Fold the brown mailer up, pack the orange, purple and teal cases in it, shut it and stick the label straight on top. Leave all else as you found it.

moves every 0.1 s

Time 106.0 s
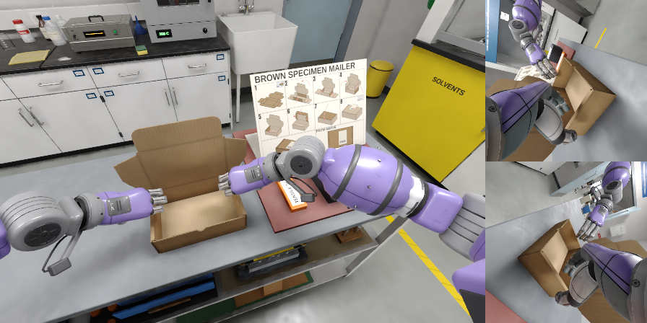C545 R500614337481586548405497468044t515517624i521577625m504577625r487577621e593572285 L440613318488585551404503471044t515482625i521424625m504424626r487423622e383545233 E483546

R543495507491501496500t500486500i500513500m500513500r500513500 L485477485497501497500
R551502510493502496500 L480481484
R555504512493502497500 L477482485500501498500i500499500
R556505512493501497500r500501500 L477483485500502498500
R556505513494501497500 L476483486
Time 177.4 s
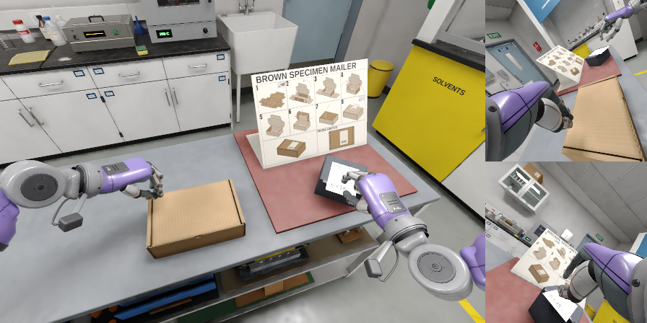C545 R562600325491568573490427567010t515529624i516564625m506544574r490540566e622534262 L448604324518597518432526431000t515459625i521449626m504450625r488449622e388558235 E483546

R494506490509516501500e471524558
R495505492508513499500e475527538
R496505494507511498500e478526527
R495504494507511498500e481528518
R495504495506511499500e489532500
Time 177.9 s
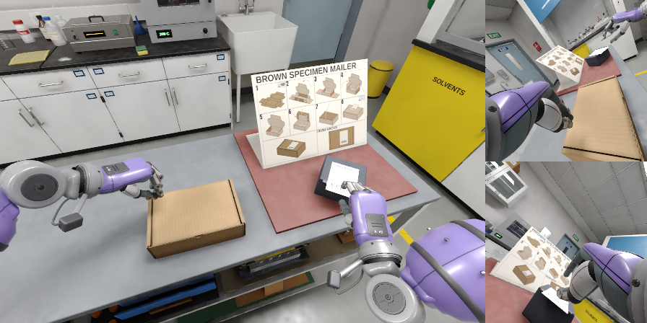C545 R560602321509556582504417556014t515527624i515567625m506544574r490541567e609548282 L448604324519597518432526431000t515459625i521449626m504450625r488449622e388558235 E483546

R495505495506509499500e498534484
R496506495505509499500e501535475
R498505495505509499500e500533473
R498504496506508498500e497531474
R497505496506508498500e495530475
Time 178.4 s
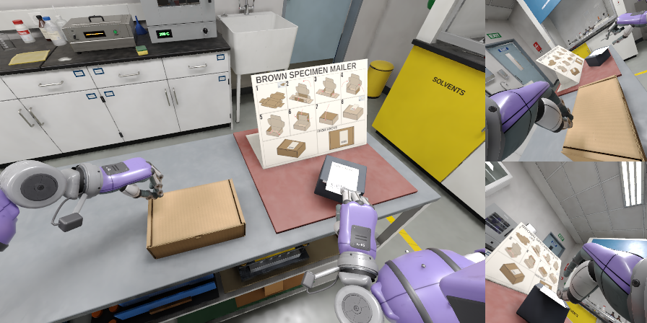C545 R558604319524547585511412546014t515527624i515567625m506544574r490541567e608566271 L448604324519597518432526431000t515459625i521449626m504450625r488449622e388558235 E483546

R497505496506508499500e492528477
R498509497506509499500e488529478
R498515499506510499500e483532478
R500521503505508499500e484528479
R503526508e488520481
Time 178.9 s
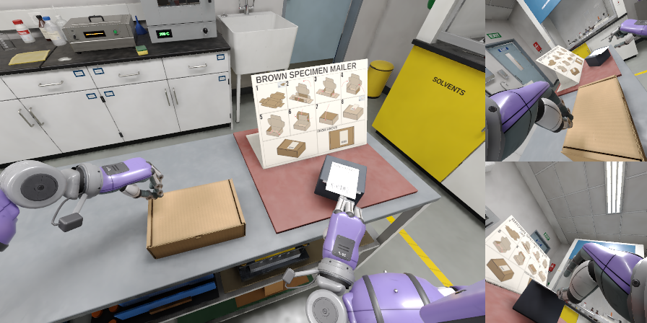C545 R558610318539538584516407534014t515527624i515567625m506544574r490541567e601581259 L448604324519597518432526431000t515459625i521449626m504450625r488449622e388558235 E483546

R504519508e494510488
R502508503
hold
hold
hold
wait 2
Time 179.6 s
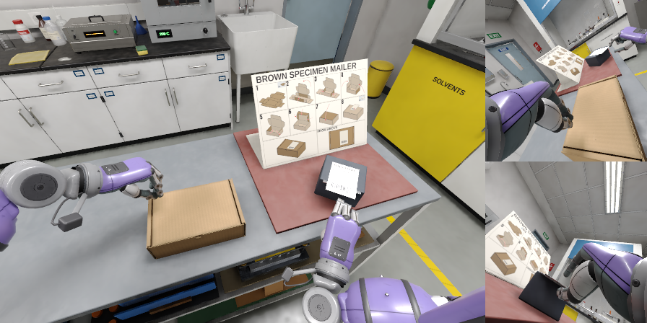C545 R559615320539537584516407534014t515527624i515567625m506544574r490541567e600584256 L448604324519597518432526431000t515459625i521449626m504450625r488449622e388558235 E483546

hold
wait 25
R505500511e501499499
R510501522e502499497
R513501526e502499497
R511501523e501499498
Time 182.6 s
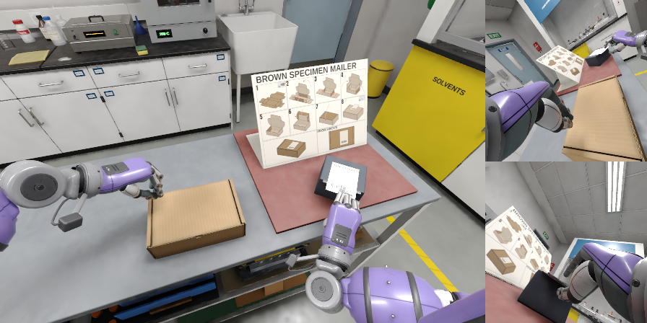C545 R563616329540537584516407534014t515527624i515567625m506544574r490541567e600584255 L448604324519597518432526431000t515459625i521449626m504450625r488449622e388558235 E483546

R509500519e501498501
R507499514
R504499508
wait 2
Rt500503500i500498500
Rt500506500i500495500
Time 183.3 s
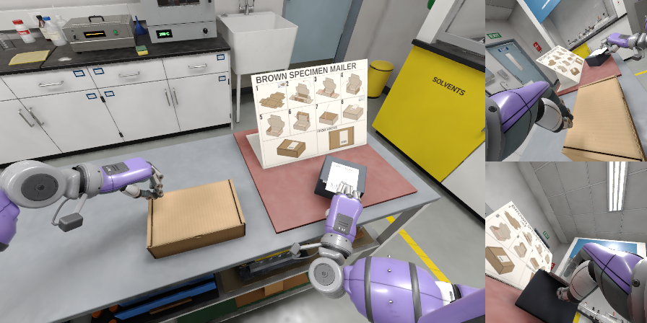C545 R566616334539537584516407534013t515527624i515567625m506544574r490541567e601583256 L448604324519597518432526431000t515459625i521449626m504450625r488449622e388558235 E483546

hold
Rt500505500i500495500
Rt500504500i500495500
Rt500504500i500495500
Rt500504500i501495500
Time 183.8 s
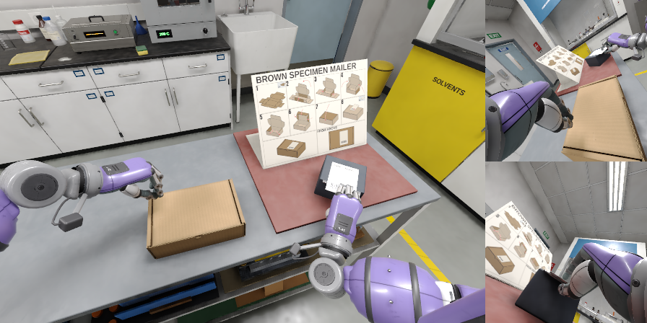C545 R566616334539537584516407534002t515535624i516559626m506544574r490541567e601583256 L448604324519597518432526431000t515459625i521449626m504450625r488449622e388558235 E483546

Rt500504500i501495500
Rt500504500i501495500
Rt500504500i501494500
R500499499t500505500i500500499
R498498495t500502499i500495498r500500499
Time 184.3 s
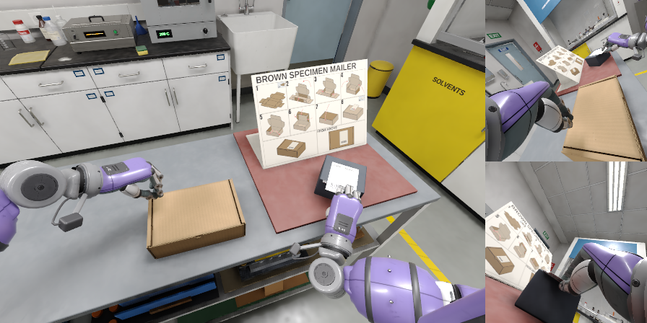C545 R566615334539537584516407534000t515540625i517555626m506544574r490541567e601583256 L448604324519597518432526431000t515459625i521449626m504450625r488449622e388558235 E483546

R496497491t501512495i502486494m500500499r500500498
R494494488t502520490i504476489m500500497r500500497e501503491
R493491487t503526487i506472486r500500497e501503487
R492485484t503524488m500500497r500500497e502501485
R492477485t504521490i504477488m500500497r500500497e504499484
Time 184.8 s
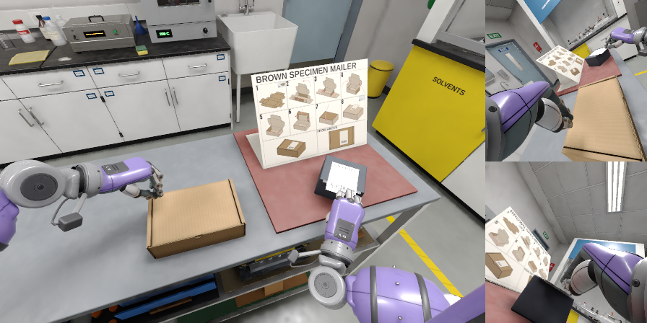C545 R563611328539538584516407534000t512546622i517549624m506544571r490541563e602584251 L448604324519596519432526431000t515459625i521449626m504450625r488449622e388558235 E483546

R492471483m500500497r500500497e505499481
R492466482m500500497r500500497e505498482
R493467484t508521490i504477487m500500497r500501497e505497488
R495473489m500500497r500501497e503498491
R498484495m500500497e501499494
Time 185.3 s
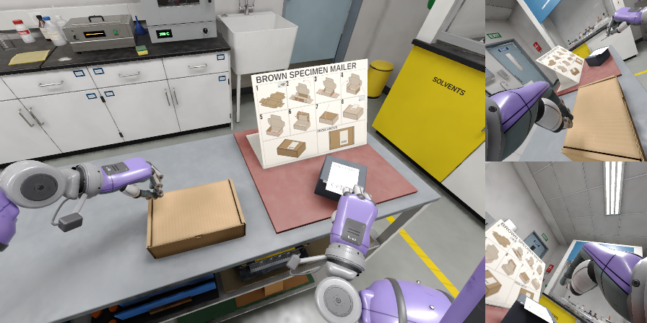C545 R559595319539538584516407534000t509551620i519540620m506544566r490541558e604582243 L448604324519597518432526431000t515459625i521449626m504450625r488449622e388558235 E483546

Rt508508497i501493497m500500497r500501497
Rt506500501i500503502m500500497
Rt505492504i499510505r500501498
Rt505493503i500508504m500501499r500501500
Rm500500502r500500502
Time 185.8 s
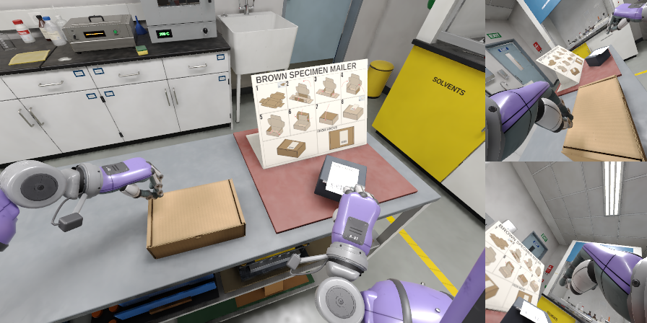C545 R559593319539537584516407534000t508548621i519544623m506544563r490543555e604582242 L448604324519597518432526431000t515459625i521449626m504450625r488449622e388558235 E483546

Rt505496502i501504502m500500503r500499504
Rt504497502m500499505r500498505
Rm500499505r500499504
Rt503496502i500505502m500500505r500499504
Ri500506502m500500504r500499503
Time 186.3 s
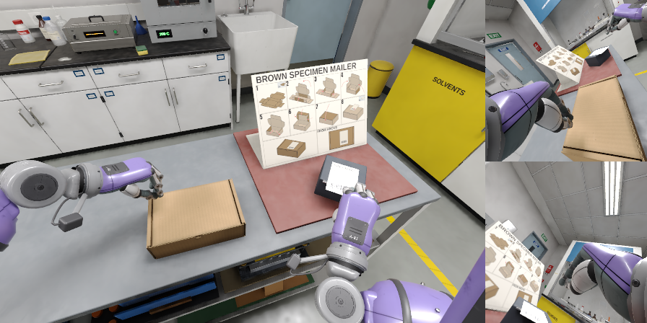C545 R559593319539537584516407534000t509548621i520544623m506543569r490541561e604582242 L448604324519597518432526431000t515459625i521449626m504450625r488449622e388558235 E483546

Ri501506502m500500503r500499503
Rm500500502
Rr500500502
Rm500500501
hold
Rt502496501
Ri501506502
hold
Rt502498501i501505502
Ri501504502m500500499r500500499
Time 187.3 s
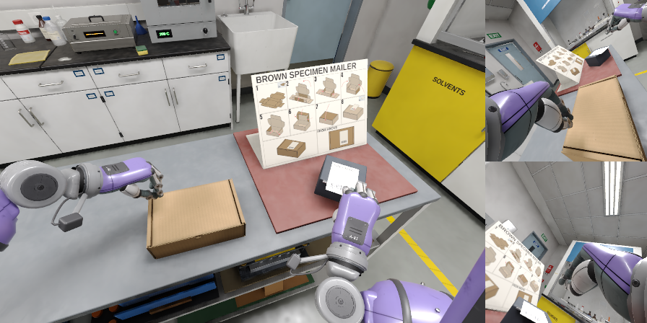C545 R559593319539537584516407534000t509546621i521546624m506543573r490540565e604582242 L448604324519597518432526431000t515459625i521449626m504450625r488449622e388558235 E483546

hold
hold
Rt502499500i501501500m500500498r500501498
Rm500500497r500501498
Rr500500497
Ri500502501m500500498r500500498
Rt502499501
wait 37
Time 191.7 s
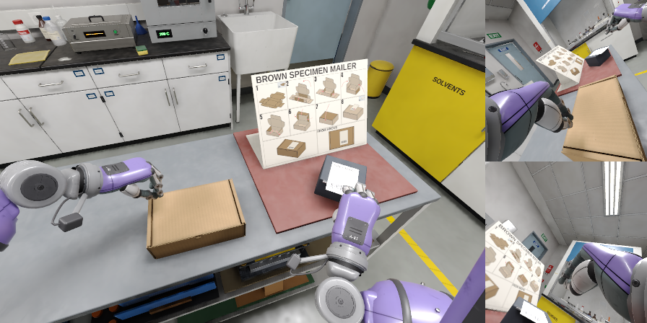C545 R559593319539537584516407534000t510547621i521546624m506544569r490541561e604582242 L448604324519597518432526431000t515459625i521449626m504450625r488449622e388558235 E483546

R500511501
R501522503t502494502i500505502m500500501r500500501
R501526503t501485502i499514504m500500504r500499504
R501525503t502479502i499520503m500500506r500499505
R502523505i498517501
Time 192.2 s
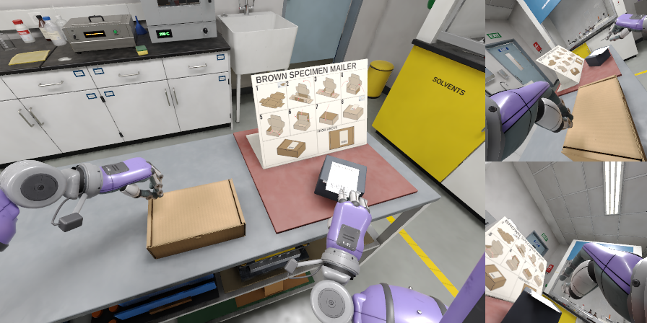C545 R559604320539537584516407534001t511535623i521558628m506543572r490540564e601585241 L448604324519597518432526431000t515459625i521449626m504450625r488449622e388558235 E483546

R503520507t502491501i498512500
R505519509i498507499
R505517510i499502498
R506516512t501500500i498499498
R505515512t501500500e497502508
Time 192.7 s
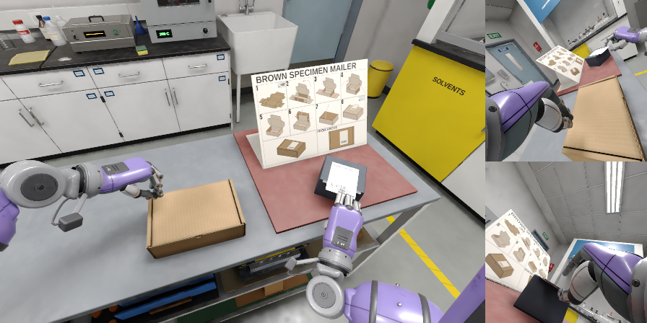C545 R562613326540537584516407533015t513526624i518568626m506544574r490540566e598588242 L448604324519597518432526431000t515459625i521449626m504450625r488449622e388558235 E483546

R503509507i498499499
Rt501500500i498500500
hold
Rt502500501i499500500
hold
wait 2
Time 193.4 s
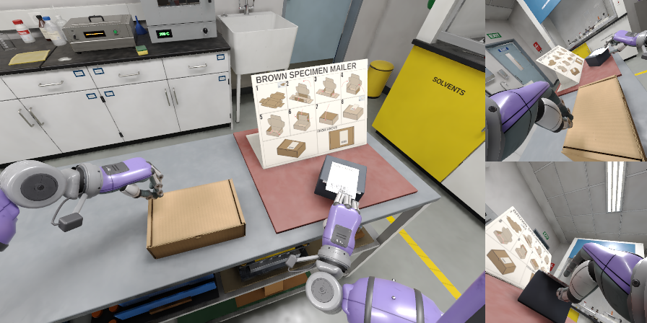C545 R562616327539537584516407534014t515526625i516567625m506544574r490540566e598588244 L448604324519597518432526431000t515459625i521449626m504450625r488449622e388558235 E483546

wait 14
R501500501
R504500508
R507499515
R508499516
R506499513
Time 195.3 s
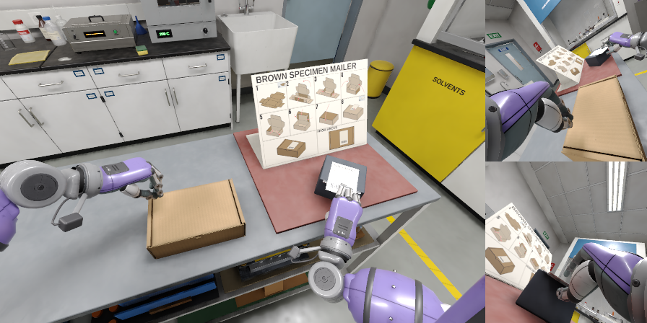C545 R565616333539537584516407534014t515526625i516567625m506544575r490540566e598587246 L448604324519597518432526431000t515459625i521449626m504450625r488449622e388558235 E483546

R504499508
hold
R500500500
Rt500504500i500497500
Rt500507500i500495500
hold
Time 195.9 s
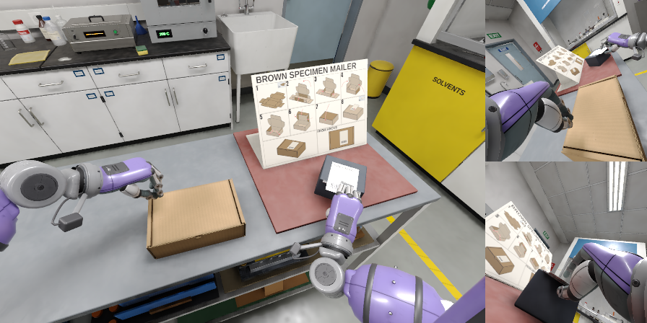C545 R566615334539537584516407534008t515530625i516564626m506544575r490540566e599587247 L448604324519597518432526431000t515459625i521449626m504450625r488449622e388558235 E483546

Rt500506500i500495500
Rt499506500i500495500
Rt499506500i500495500
Rt500506500i501494500
Rt500506499i500494500
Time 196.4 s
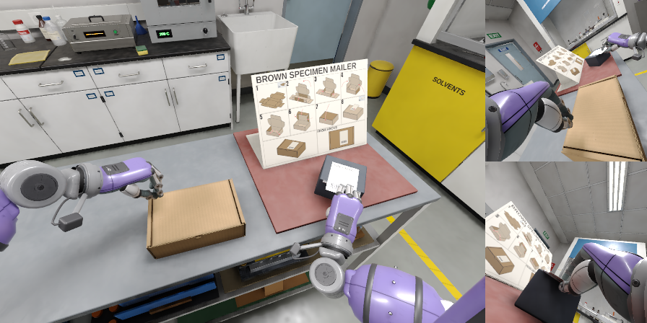C545 R566615334539537584516407534000t515539625i516557626m506544575r490540566e599587247 L448604324519597518432526431000t515459625i521449626m504450625r488449622e388558235 E483546

Rt500505499i500494500
Ri500495500
Rt501511496i502489495m500500498r500500499
Rt503522491i504479490m500500497r500500497
Rt504529486i506473485
